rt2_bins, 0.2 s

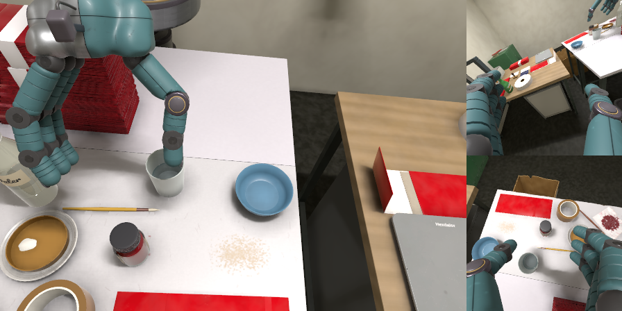R 140 -741 192, 11 -56 -82, -98 -18 -1, 139, tips 0 -85 232, 37 82 235, 0 82 235, -37 82 235. L 744 2 265, 1 -96 -28, -91 11 -41, 202, tips 0 120 232, 37 -117 234, 0 -117 234, -37 -117 234. Camera 306 -991 573, 2 58 -82, 100 6 7

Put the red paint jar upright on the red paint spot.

1 128 128 128 128 128 128 79 128 128 128 128 128 128 128 128 128 128 128 128 128 128 128 128 128 128 0 128 128 128 128 128 128 128 128 128 128 128 128
